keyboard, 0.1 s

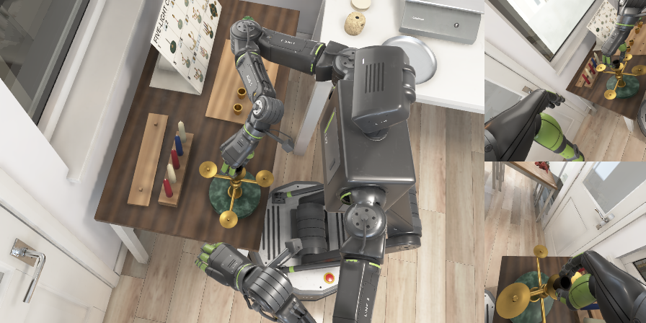R 46 1219 522, -1 100 0, -75 0 -66, 22, tips 16 29 124, 24 65 125, 5 66 126, -10 42 56, -22 42 51. L 23 1049 208, 0 100 0, 76 0 -65, 96, tips 15 12 123, 21 -106 124, 4 -106 125, -13 -107 122, -28 -104 102. Base. Camera 1448, 4 91 41, 100 -5 0

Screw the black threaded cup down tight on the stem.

R> r1 q1 x15 thumb -1 -9 4 index 1 5 2 middle 0 5 2
